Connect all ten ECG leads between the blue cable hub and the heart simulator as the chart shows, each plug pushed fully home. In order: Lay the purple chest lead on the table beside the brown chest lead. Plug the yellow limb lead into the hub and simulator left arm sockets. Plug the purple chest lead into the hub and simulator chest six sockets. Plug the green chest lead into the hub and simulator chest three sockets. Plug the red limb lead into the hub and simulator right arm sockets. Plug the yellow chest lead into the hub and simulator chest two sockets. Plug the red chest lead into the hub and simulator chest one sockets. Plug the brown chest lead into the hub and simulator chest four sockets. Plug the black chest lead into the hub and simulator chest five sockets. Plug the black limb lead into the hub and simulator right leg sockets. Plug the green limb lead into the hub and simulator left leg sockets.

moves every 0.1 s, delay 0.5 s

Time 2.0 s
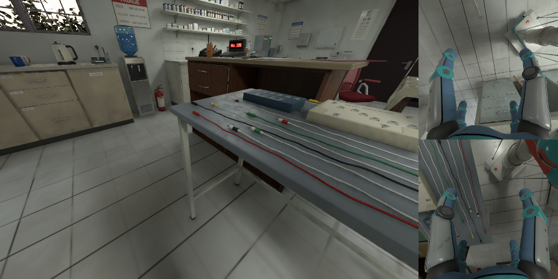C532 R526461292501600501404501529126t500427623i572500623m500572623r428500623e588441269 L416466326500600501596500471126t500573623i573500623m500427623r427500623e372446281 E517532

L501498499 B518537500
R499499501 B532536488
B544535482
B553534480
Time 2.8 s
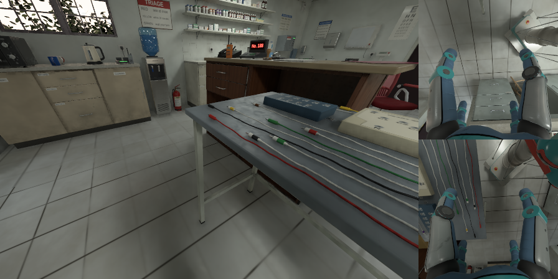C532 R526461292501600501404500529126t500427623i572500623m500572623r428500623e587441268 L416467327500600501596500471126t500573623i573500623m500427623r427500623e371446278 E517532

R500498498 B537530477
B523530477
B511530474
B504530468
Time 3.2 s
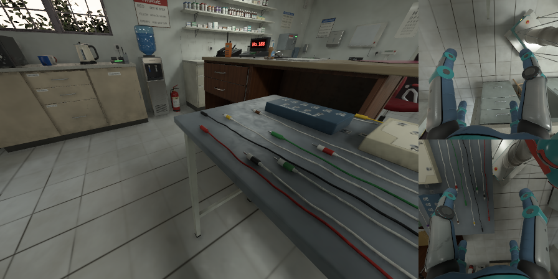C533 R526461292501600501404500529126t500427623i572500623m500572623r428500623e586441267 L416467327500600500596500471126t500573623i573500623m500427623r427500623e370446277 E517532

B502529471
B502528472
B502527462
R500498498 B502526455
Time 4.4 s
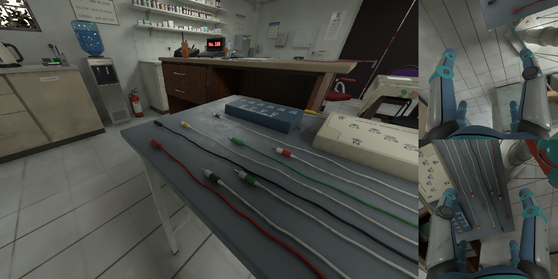C532 R527461292501600501404500529126t500427623i572500623m500572623r428500623e586441272 L417466327500600500596500471126t500573623i573500623m500427623r427500623e370446278 E517532

B507508417
B507506418
B507504420
B506501424
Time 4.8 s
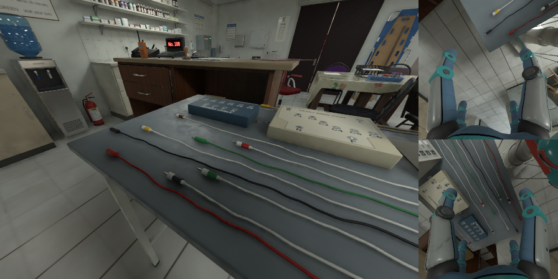C532 R527461292500600501404500530126t500427623i572500623m500572623r428500623e586441272 L417467327500600500596500471126t500573623i573500623m500427623r427500623e370446277 E517532

B506499431
B505497437
L500499499 B504495446
B504493454
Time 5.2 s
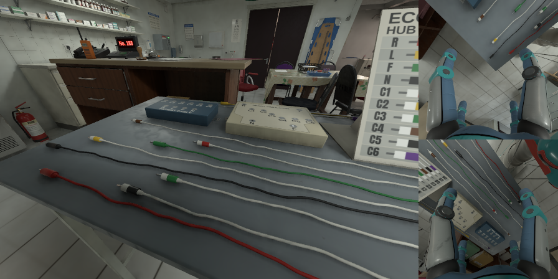C532 R527461292500600501404500529126t500427623i572500623m500572623r428500623e586441272 L417467327500600500596500471126t500573623i573500623m500427623r427500623e370446277 E517532

L499498498 B503491463
B502490474
B501488482
B501487491
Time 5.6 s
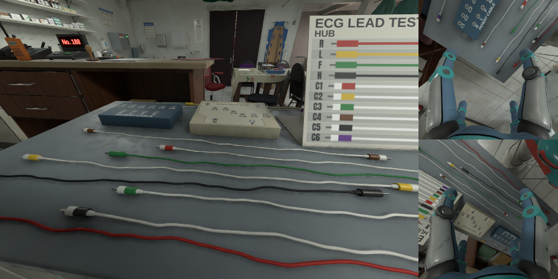C533 R527461292500600500404500529126t500427623i572500623m500572623r428500623e587441271 L417466327500600500596500471126t500573623i573500623m500427623r427500623e370446278 E517532

R498498498 L498498497
hold
R499499499
hold
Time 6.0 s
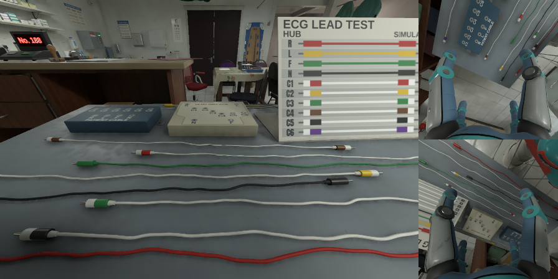C533 R527461292500600500404500529126t500427623i572500623m500572623r428500623e587441270 L417467327500600500596500471126t500573623i573500623m500427623r427500623e371446279 E517532

hold
hold
hold
hold
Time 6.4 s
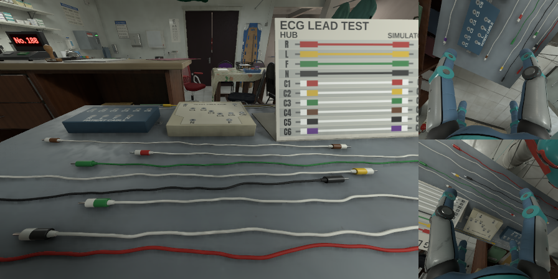C532 R527461292501600501404500529126t500427623i572500623m500572623r428500623e587441270 L417466327500600500596500471126t500573623i573500623m500427623r427500623e371446280 E517532

hold
B500500500
E491502
E475507
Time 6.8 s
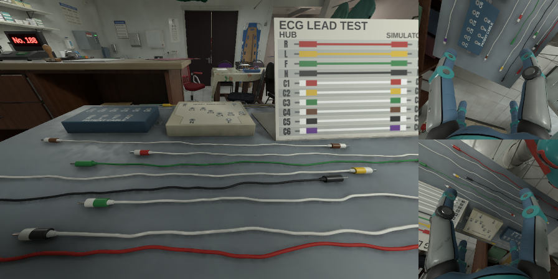C533 R527461292500600500404500529126t500427623i572500623m500572623r428500623e587441270 L417466327500600500596500471126t500573623i573500623m500427623r427500623e371446280 E517532

R499499500 E463510
L500500501 E466509
L499499498
hold
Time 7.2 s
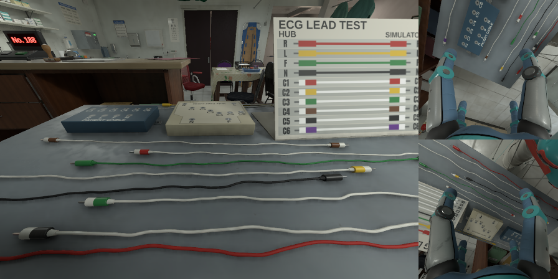C533 R527461292500600500404500529126t500427623i572500623m500572623r428500623e587441270 L417467327500600500596500471126t500573623i573500623m500427623r427500623e371446280 E517532

hold
hold
hold
hold
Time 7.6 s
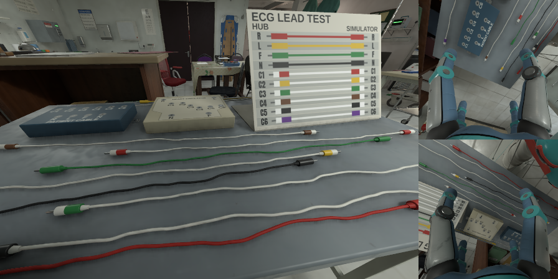C535 R518460295500600500401500517126t500427623i572500623m500572623r428500623e581440281 L404466314500600500599500484126t500573623i573500623m500427623r427500623e365445262 E509534

R511500498t500502500i499500500m500499500r501500500e513497497 L475510496498484490500t500498500i498500500m500502500r502500500
R524502498500502500500t500510500i490500500m500490500r510500500e527494493 L450522496496469479500t500490500i490500500m500510500r510500500
R531502497500503500500t500512500i488500500m500488500r512500500e537490488 L440522497501463473500t500488500i488500500m500512500r512500500
R534502497500503500500t500511499i489500499m500489499r511500499e539487484 L445514501509462472500t500489500i489500500m500511500r511500500
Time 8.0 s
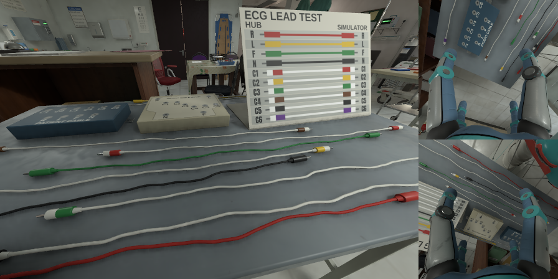C535 R516460295500600500401500515126t500427623i572500623m500572623r428500623e580440282 L402466312500600500599500486126t500573623i573500623m500427623r427500623e364445259 E508534

R539503498500503500500t500507499i490500499m500490499r510500499e540487480 L450503510516462472500t500493500i489500500m500511500r511500500
R542504499500503500500t500506500i489500500m500489500r511500500e541488476 L453495521522462473500t500494500i489500500m500511500r511500500
R543504499500503500500t500505500i488500500m500488500r512500500e540488473 L458486533526463474500t500495500i489500500m500511500r511500500
R545504498500503500500t500505500i488500500m500488500r512500500e539495473 L462480543528464474500t500495500i489500500m500511500r511500500
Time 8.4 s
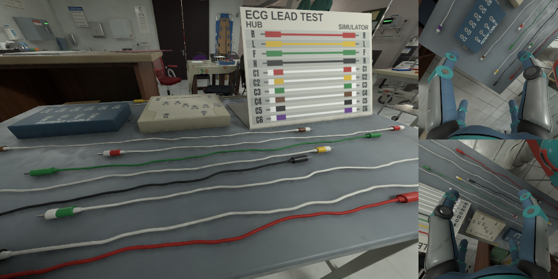C535 R523461295500600501401500516120t500434624i567500624m500567624r433500624e585438281 L389472312521598499597480515119t500567624i566500624m500434624r434500624e361444249 E508534

R547505498500504500500t500506500i488500500m500488500r512500500e538504475 L465478552527464473500t500493500i489500500m500511500r511500500
R549507499499504500500t500508500i488500500m500488500r512500500 L468481560524464472500t500492500i489500500m500511500r511500500
R550508499499504500500t500509500i488500500m500488500r512500500 L472491566518462469500t500491500i488500500m500512500r512500500
R550510498500504499500t500509500i488500500m500488500r512500500 L478504568512462467500t500492500i488500500m500512500r512500500
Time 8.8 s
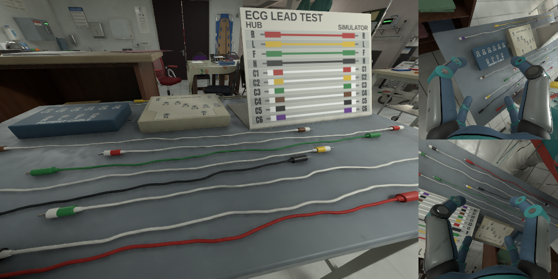C535 R540463294500600501402500521096t500444623i553500623m500553623r447500623e602433273 L369473320548577542559436550096t500556624i553500624m500447624r447500624e362437229 E508534

R549512498500504499500t500510500i488500500m500488500r512500500 L489517568506463466500t500491500i487500500m500513500r513500500
R548515498500504500500t500512500i488500500m500488500r512500500 L499529568501465464500t500488500i487500500m500513500r513500500
R546517498500504500500t500512500i495500500m500495500r505500500 L513534564498467464500t500488500i494500500m500506500r506500500
R545519498500504500500t500512500i494500500m500494500r506500500e521509468 L523537560496467466500t500487499i494500499m500506499r506500499e519514565
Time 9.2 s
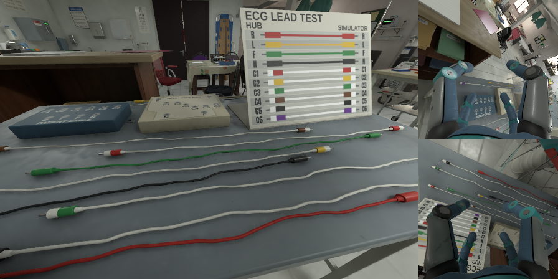C535 R560467294500600500403500526074t500452623i539500623m500539623r461500623e619434261 L353464344535535587499407537075t500548624i541500624m500459624r459500624e360440229 E508534

R543522497500504500500t500512500 L533542549493466469500t500490499i498500499m500502499r502500499
R542524497500504500500t500505498i489500496m500489496r511500496 L539548539490465471500t500494498i487500496m500513496r513500496
R540526497500504499500t500501500i498500500m500498500r502500500 L546555523485464473500t500499500i498500500m500502500r502500500
R536526497500503499500t500505498i493500497m500493497r507500497 L551556508481464477500t500496499i495500498m500505498r505500498
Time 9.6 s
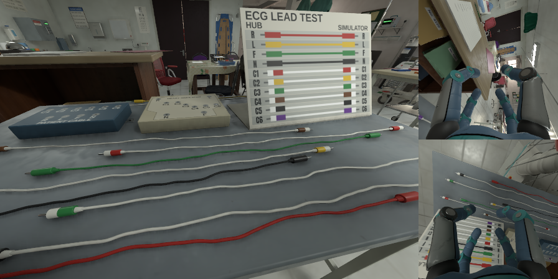C535 R581473293500600500405500532048t500465623i526500623m500526623r474500623e632440249 L347474373497522598439423515048t500536624i526500624m500474624r474500624e360447247 E508534

R533526497500503500500t500515494i483500491m500483491r517500491 L554553490478462482500t500485494i483500491m500517491r517500491
R532525497500504500500t500502501i503500501m500503501r497500501 L555548475476459486500t500497501i502500501m500497501r497500501
R530523497500503500500t500503499i495500498m500495498r505500498 L554537461476456491500t500496499i494500498m500506498r506500498e558516540
R527520497500503500500t500493503i512500505m500512505r488500505 L552526453476456495500t500506503i511500505m500489505r489500505
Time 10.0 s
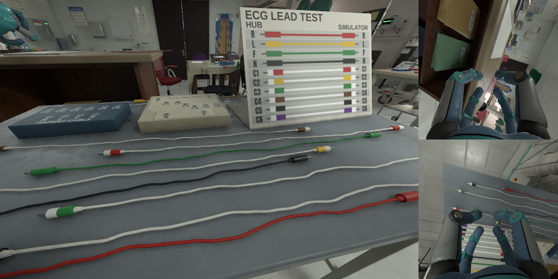C535 R600483292500600500407500538029t500476622i519500622m500519622r481500622e641444235 L359495391463544582411457483030t500524622i519500622m500481622r481500622e370454274 E508534

R525518497t500496502i508500503 L533521465484468498500t500504502
R521516497500502500500 L509524485495485500500
R512509498 L495523497
L496519499501499501500
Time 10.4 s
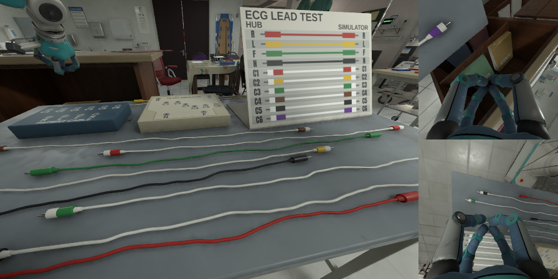C535 R614495291500600500409500542015t500484621i512500619m500512619r488500619e644448226 L380518383443575533423466445016t500517621i512500619m500487619r487500619e390461295 E508534

L500510500
L501502500
hold
R500498499
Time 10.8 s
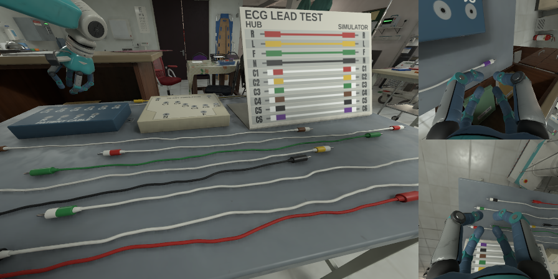C535 R624503290499600499411500545028t500479623i520500623m500520622r480500622e646449221 L390529371439579497447456427028t500521623i520500623m500480623r480500623e407469303 E508534

hold
hold
R500497499
L500496499
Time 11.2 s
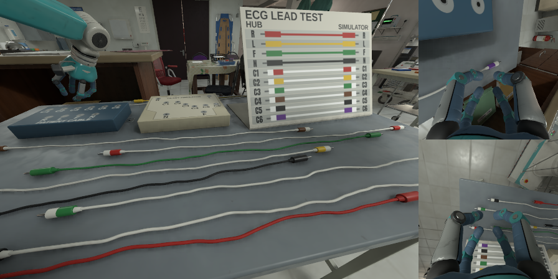C535 R625504290500600500411500545029t500478623i521500623m500521623r479500623e646450220 L390533371438579497448456427029t500522623i521500623m500479623r479500623e409473304 E508534

R500497499
hold
hold
L487502497
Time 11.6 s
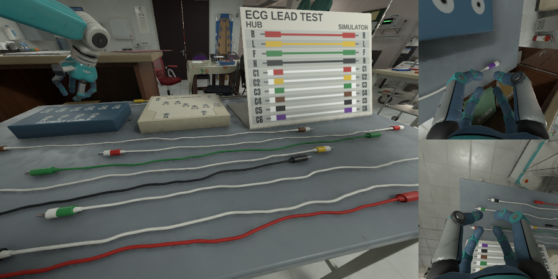C535 R625504290500600500411500545029t500478623i521500623m500521623r479500623e646450220 L390533371438579497448456427029t500522623i521500623m500479623r479500623e409473304 E508534

L476507494
L474509493500499500500
L481509495
R500498499 L486509496500499500500
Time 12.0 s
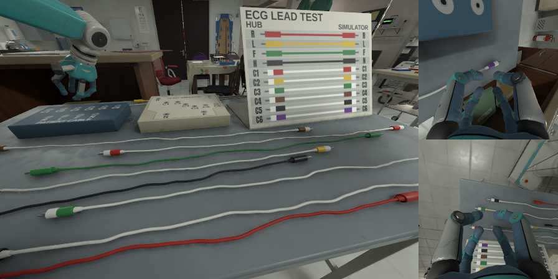C535 R625503290500600500411500545029t500478623i521500623m500521623r479500623e646450220 L390533371438579497448456427029t500522623i521500623m500479623r479500623e408472304 E508534

L489510497
L492508498
L496505498
hold
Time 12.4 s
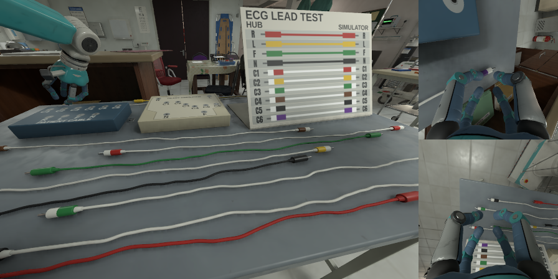C535 R625503290500600500411500545029t500478623i521500623m500521623r479500623e646450220 L381536370438579496448456426029t500522623i521500623m500479623r479500623e405474302 E508534

hold
Lm500498501
L499500499i502500501
hold
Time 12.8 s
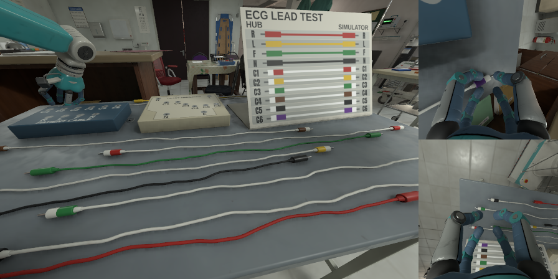C535 R625503290500600500411500545029t500478623i521500623m500521623r479500623e646450220 L377541369439579496449456426028t500522623i521500623m500480622r479500623e404477302 E508534

L500499499m500497502
L501499498t500495500i498500501m500501501r504500500
L503500498t500494500i496500501m500503501
L504502499i496500500m500504500r505500500
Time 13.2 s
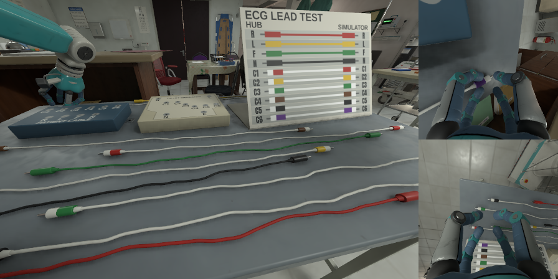C535 R625503290500600500411500545029t500478623i521500623m500521623r479500623e646450220 L377541369439579496449456426028t500522623i520500622m500480622r479500623e403477302 E508534

L503503499t500494500i495500500m500504500r505500500
Lt500494499i501500500m500504500r505500500
Lt500494499i501500500r505500500
Lt500495500m500504500r505500500
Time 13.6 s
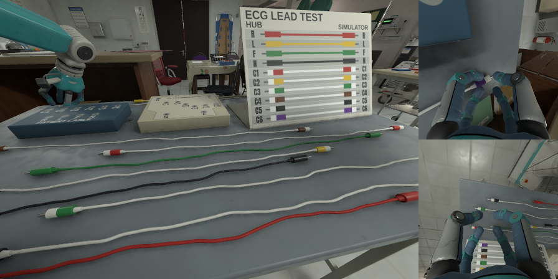C535 R625503290500600500411500545029t500478623i521500623m500521623r479500623e646450220 L377541368439579496449456426025t500519623i519500623m500481623r480500623e403477301 E508534

L500502499t500496500m500505500r505500500
Lt500496500r505500500
Lt500495500m500506500r505500500
L500503499t500501500m500506500r506500500
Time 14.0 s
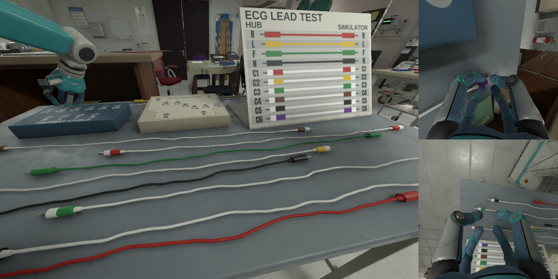C535 R625503290500600500411500545029t500478623i521500623m500521623r479500623e646450221 L378541369438579496449456426013t500512623i515500623m500485623r486500623e403477302 E508534

Lt500501499m500507499r506500499
Lm500508499
Li501500500m500509498
Lt500488494i485500493m500520488r518500488
